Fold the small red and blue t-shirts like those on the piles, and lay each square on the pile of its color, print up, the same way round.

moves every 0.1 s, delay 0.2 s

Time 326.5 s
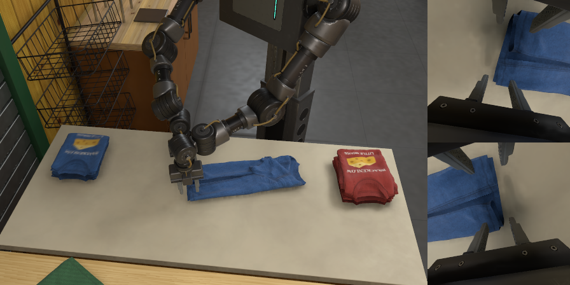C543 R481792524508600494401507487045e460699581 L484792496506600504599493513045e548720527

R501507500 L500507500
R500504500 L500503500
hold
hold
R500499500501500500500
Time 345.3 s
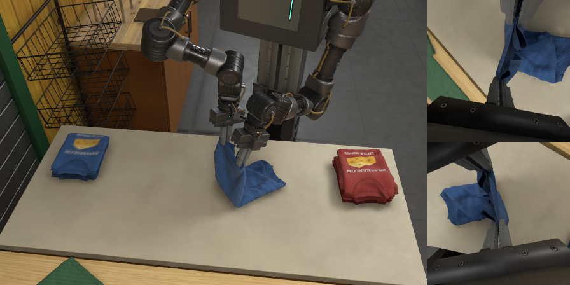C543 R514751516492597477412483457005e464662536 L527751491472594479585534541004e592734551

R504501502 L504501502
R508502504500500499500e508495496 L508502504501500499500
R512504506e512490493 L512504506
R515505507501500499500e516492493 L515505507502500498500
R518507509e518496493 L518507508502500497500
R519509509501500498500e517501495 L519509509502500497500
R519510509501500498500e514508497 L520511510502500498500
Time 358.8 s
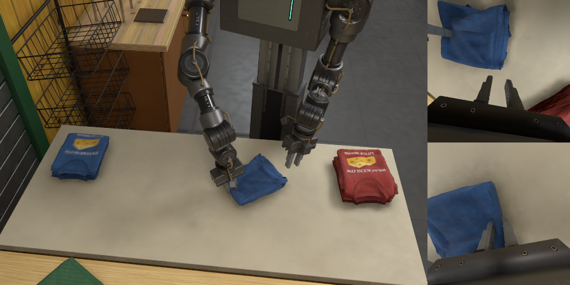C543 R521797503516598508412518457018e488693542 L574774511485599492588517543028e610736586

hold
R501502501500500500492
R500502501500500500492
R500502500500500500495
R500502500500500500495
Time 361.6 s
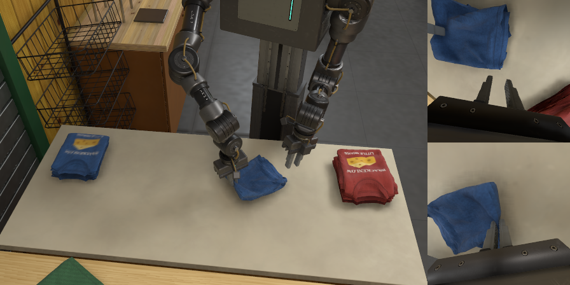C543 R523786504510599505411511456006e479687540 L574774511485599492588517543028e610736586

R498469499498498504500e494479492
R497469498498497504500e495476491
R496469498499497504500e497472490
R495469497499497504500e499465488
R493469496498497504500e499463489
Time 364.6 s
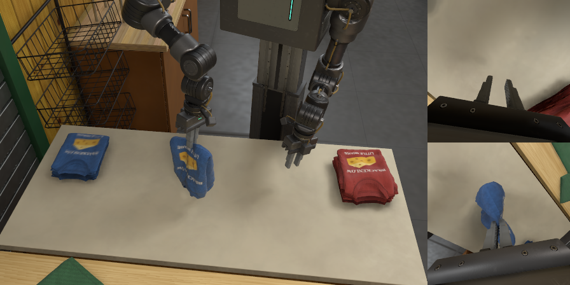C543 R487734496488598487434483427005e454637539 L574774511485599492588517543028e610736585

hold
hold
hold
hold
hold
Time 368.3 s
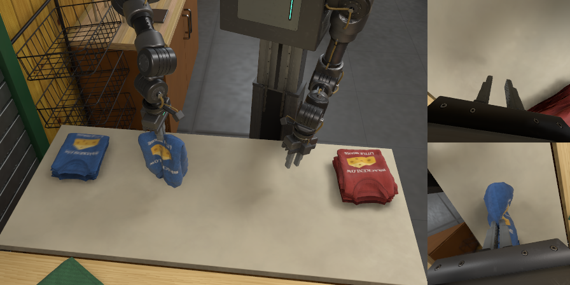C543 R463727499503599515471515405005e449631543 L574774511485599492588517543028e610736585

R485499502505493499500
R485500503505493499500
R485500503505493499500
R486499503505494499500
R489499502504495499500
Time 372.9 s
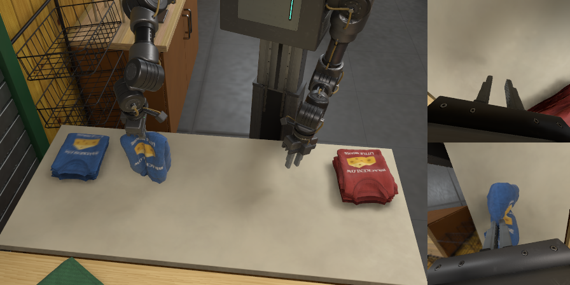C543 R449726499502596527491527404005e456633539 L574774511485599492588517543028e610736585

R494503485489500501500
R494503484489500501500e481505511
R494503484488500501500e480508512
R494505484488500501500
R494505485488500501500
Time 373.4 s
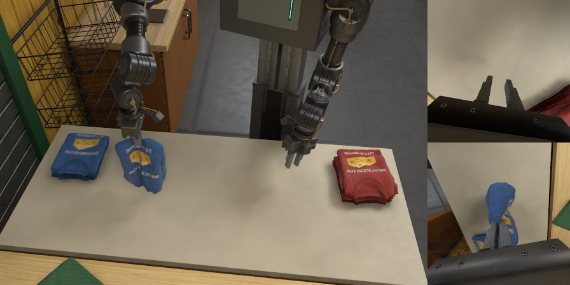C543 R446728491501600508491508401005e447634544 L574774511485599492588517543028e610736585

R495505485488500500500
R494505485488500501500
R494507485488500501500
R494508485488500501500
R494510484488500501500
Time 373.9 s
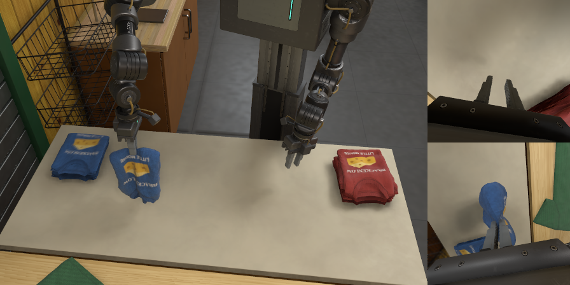C543 R443731483499599486491486401005e439637549 L574774511485599492588517543028e610736585

R494513483488500501500
R494515485488500501500
R495516489488500501500
R497519498490500501500
R499521507493500500500
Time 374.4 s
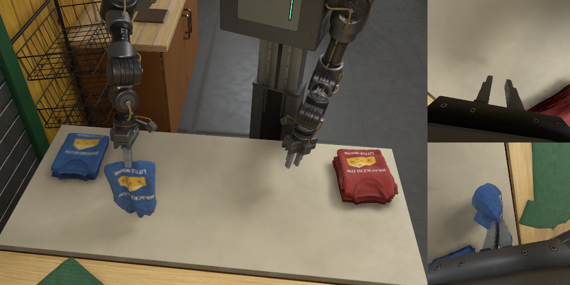C543 R440738474497594466491465407005e433645554 L574774511485599492588517543028e610736585

R501520515495500500500
R503518519497500500500
R503517522498500500500
R503516522498500500500e489506514
R504516522498500500500
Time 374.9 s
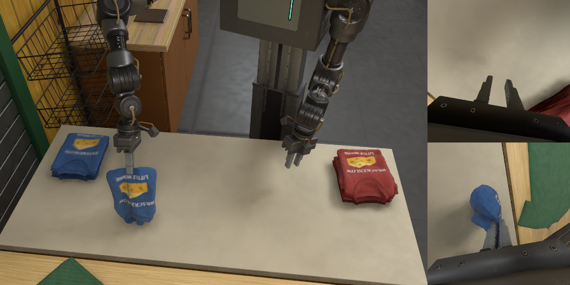C543 R440748480497590456491456411005e426652562 L574774511485599492588517543028e610736585

R504517523498500500500
R503518523
R502518522
R502519522
R503518522
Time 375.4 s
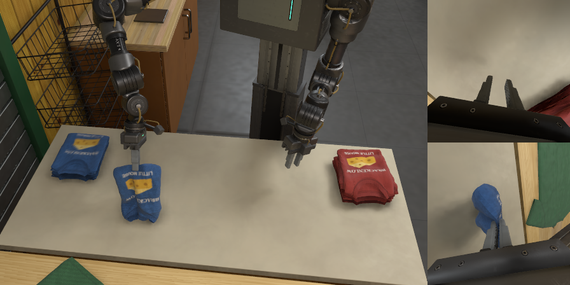C543 R441757492497588454491453412005e421657569 L574774511485599492588517543028e610736585

R503518522
R503517522
R502517522e494517517
R503517522
R503518523
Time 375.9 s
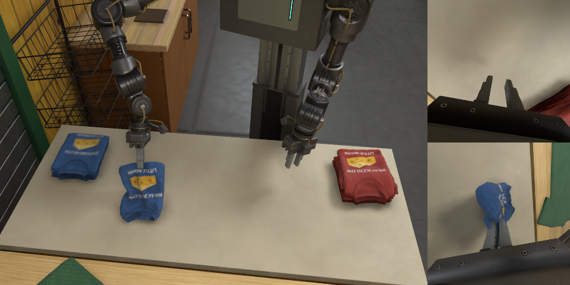C543 R443767504497589454491453412005e418664577 L574774511485599492588517543028e610736585

R503517523
R503517523
R503517523
R502517523
R503517523e498517520
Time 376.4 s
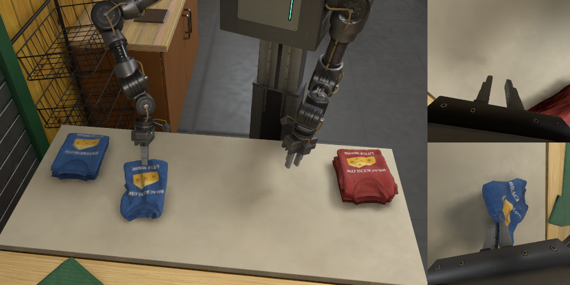C543 R444777517497589454491454412005e416671585 L574774511485599492588517543028e610736585

R503516523e498517521
R503516524
R503515524
R503514524
R503513525
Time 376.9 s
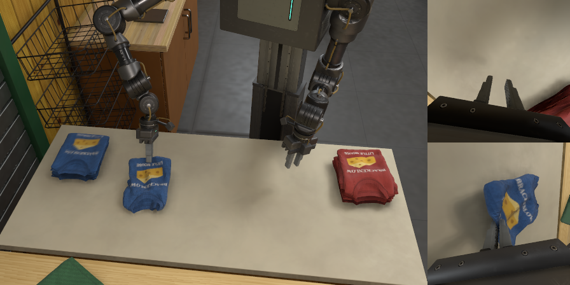C543 R446786529497589454491454412005e415679594 L574774511485599492588517543028e610736585

R503512526
R503510524e499511522
R502507519
R502505514
R501503509
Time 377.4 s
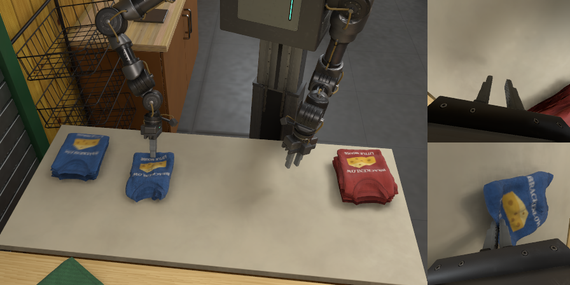C543 R447792542496589454491454412005e415684604 L574774511485599492588517543028e610737585

hold
hold
R501500500
hold
hold
hold
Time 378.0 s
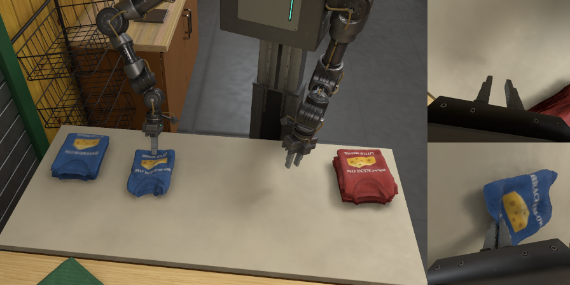C543 R447793545497588454491453412005e415684606 L574774511485599492588517543028e610736585

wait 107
L499500499500499500500
L497500497500498501500
L494499495499496501500
L492498494499494501500
L491498492498493502500
L490499490498492502500
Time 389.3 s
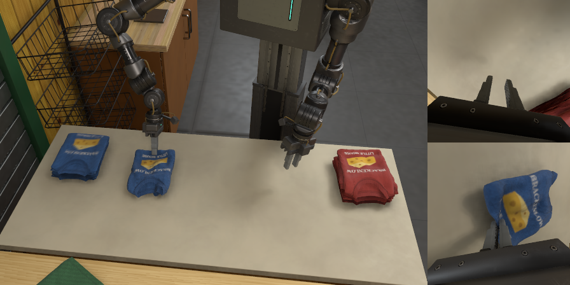C543 R447793545497588454491453412005e415684606 L572773509484598491586518548028e611737583

L487498490498491503500
L485498489498489504500
L484497488498488504500
L482497486498487505500e500501486
L480497486498485506500e499501486
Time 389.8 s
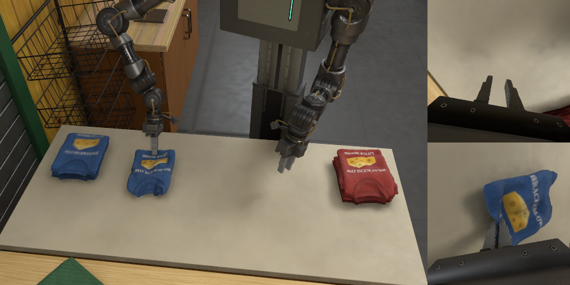C543 R447793545497588454491453412005e415684606 L565772503481597484574525562028e612738577

L479496486498484506500e501501484
L478496486499484507500e502501482
L476495486499483508500e502501481
L476495487499482509500
L474494488500482510500
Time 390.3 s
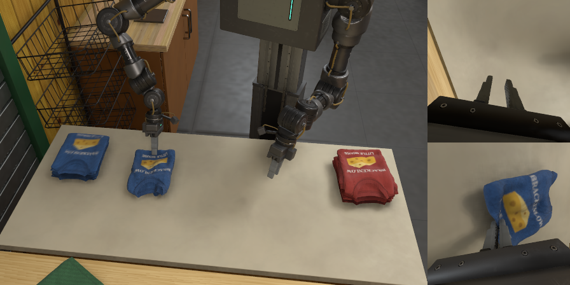C543 R447793545497588454491453412005e415684606 L553771495476594474549534580028e613739568

L472494489501482511500
L470493490501482512500
L467492493501482513500e501498476
L463490496501484515500e500497474
L459487501503486516500e497496473
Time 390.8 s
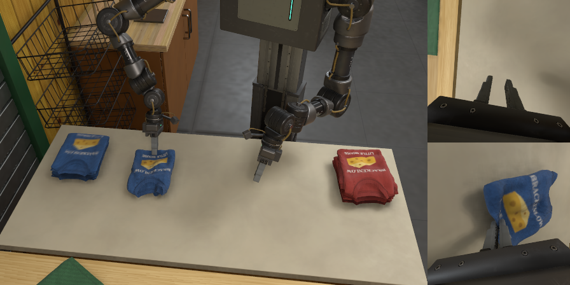C543 R447793545497588454491453412005e415684606 L537767490468588466512540591028e614738555

L455484508504488516500e492495474
L450481515505490516500e489494474
L446479524505493517500e487493472
L445479533506496517500e485491471
L448480541508499516500e483489471
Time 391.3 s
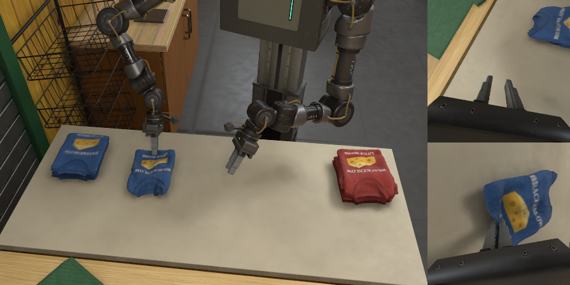C543 R447793545497588454491453412005e415684606 L512758495451579462481532593028e610735539

L455483546509500514500e482486471
L463489550511501512500e482485471
L472496551512502509500e483484471
L482503549512502506500e484483472
L490509546512501504500e486481473
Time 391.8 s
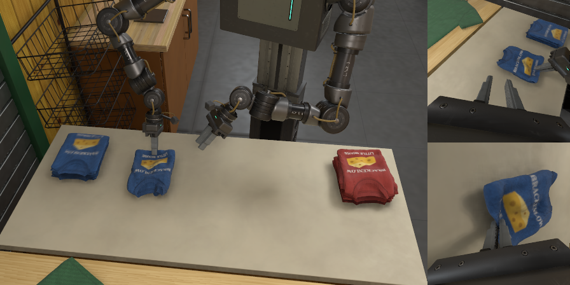C543 R447793545497588454491453412005e415684606 L490751519434570474474511596028e601727522

L498513541512501502500e487479473
L505515536513502500500e486477471
L510515530512503498500e486474470
L514514525511503497500e485470470
L517512520511504496500e484465469
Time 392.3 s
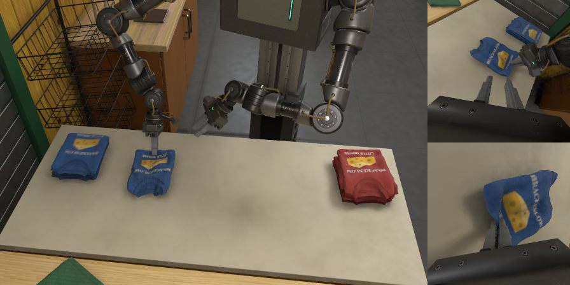C543 R448793545497588454491453412005e415684606 L489758539431572491475489596028e594715506

L521511514510505493500e483462470
L526509507509504491500e483459472
L529508501507503489500e484458474
L532508495506503488500e485458477
L533507490504501487500e487459480
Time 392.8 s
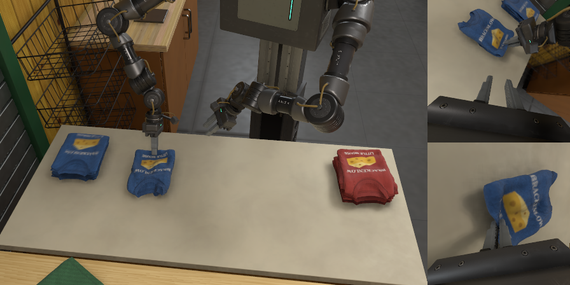C543 R447793545497588454491453412005e415684606 L501764545441580507478476594028e586695491

L535506485503499486500e488461484
L535505482502498486500e489462487
L535504479501497486500e491465489
L533502478499497487500e492468491
L531501478499496488500e493470493
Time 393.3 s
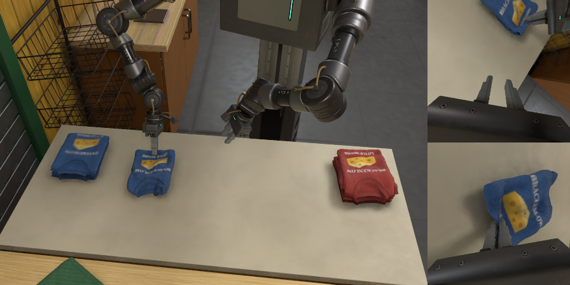C543 R447793545497588454491453412005e415684606 L519767536461592510469477592028e581675483

L528499479498495489500e494474495
L524499480498495490500e495479497
L520499483498496492500e496482497
L516498486498497494500e497486498
L512498490499497495500e497489499
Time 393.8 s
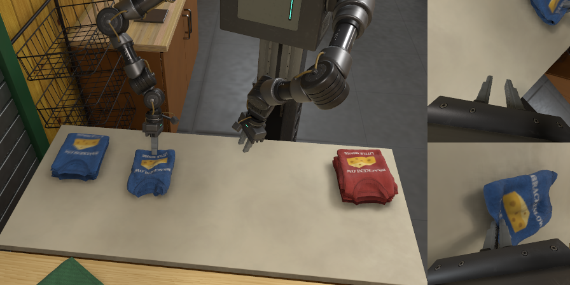C543 R447793545497588454491453412005e415684606 L534767525478598505458486590028e578662480

L507499494499498497500e498493499
L504499497
hold
L500500500
hold
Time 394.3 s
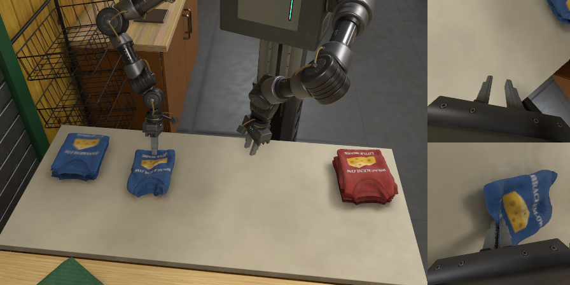C543 R447793545497588454491453412005e415684606 L537766522483598503455490589028e578659480

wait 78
R500500500500500501523
hold
hold
hold
R500500500500500500481
R500499504
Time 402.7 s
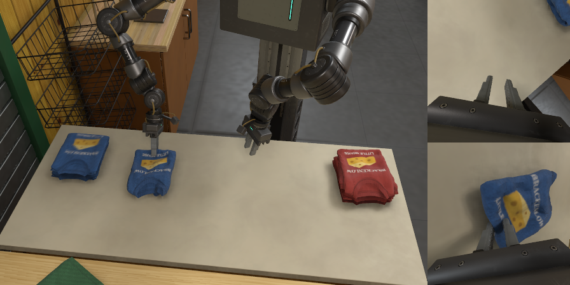C543 R447793545496588454492453412028e415684605 L537766522483598503455490589028e578659480

R501497511
R502492517500500500505
R503487520501501500524
R505479515503501500500
R508470504505502499517
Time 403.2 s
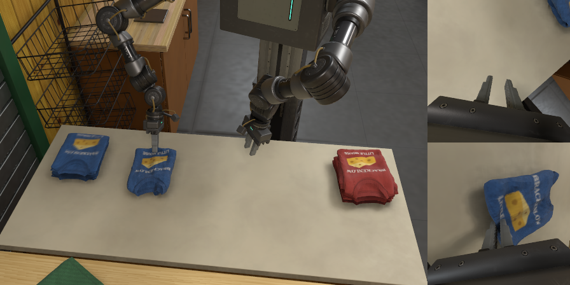C543 R448791551496589454491454412015e413682611 L537766522483598503455490589028e578659480

R512465496507502499500e493477486
R514465493507503500500e496478476
R511475494505502500500e499487481
R505489497503501500500e500499495
Re501507505
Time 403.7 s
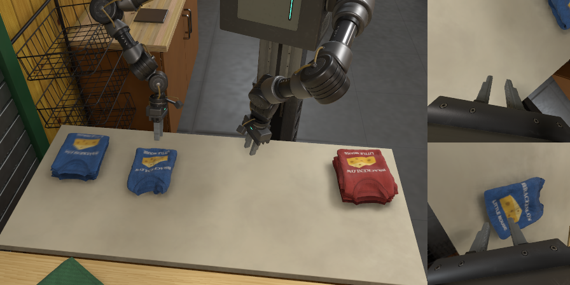C543 R453775551495593462488462408039e410673606 L537766522483598503455490589028e578659480

R503499500501499500503e502507503
R513495494505495501500e505503480
R525491487509492502500e510498453
R531490481510490503500e517496439
R532491479510488503500e522495438
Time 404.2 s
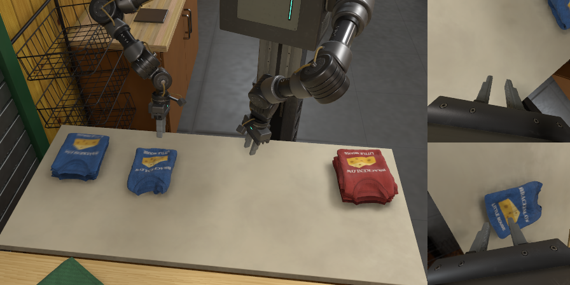C543 R457772550496595468492468406042e413675598 L537766523483598502455490589028e578659480

R531493479509488503500e527495440
R531494480508489503500
R531495479508490502500
R531496478508491502500
R531497477507491502500e536492456
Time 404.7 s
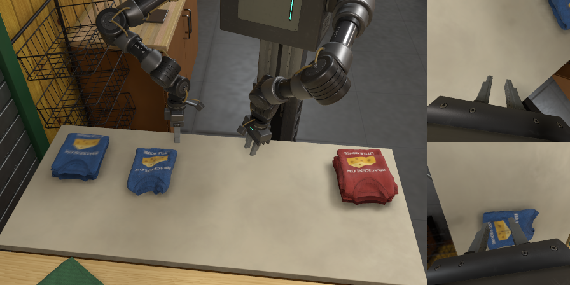C543 R474768539496598483513484402042e427672568 L537766522483598503455490589028e578659480

R531498477507491502500e537491459
R530498477506492502500e537494465
R530498478506493502500
R530498477505493502500
R530499477505493501500
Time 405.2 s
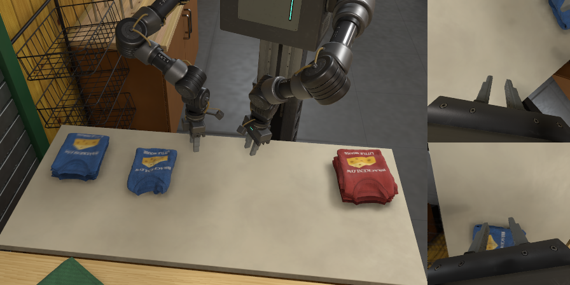C543 R491767527494600495529497404042e447670547 L537766522483598503455490589028e578659480

R531499476505493501500
R529499477505493501500e543493478
R525499480504494501500e540492481
R521499483503495501500
R514500489502497501500
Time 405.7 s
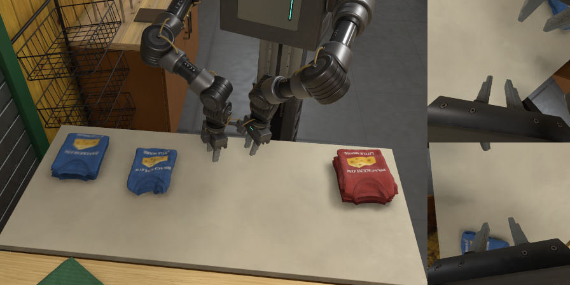C543 R507767514492600504541507409042e469667536 L537766522483598503455490589028e578659480

R509500493501498500500
R504500497
R501500499
hold
hold
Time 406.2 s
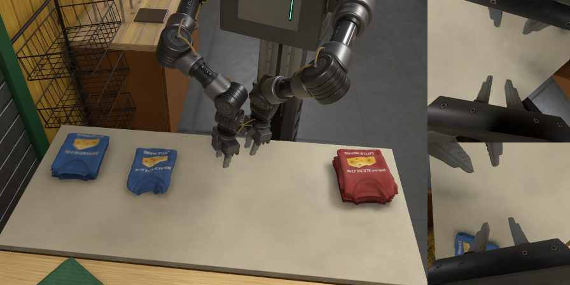C543 R512767510491599507545510411042e476667534 L537766522483598503455490589028e578659480

hold
Re499508502
Re497515505
Re497521507
Re497517506
hold
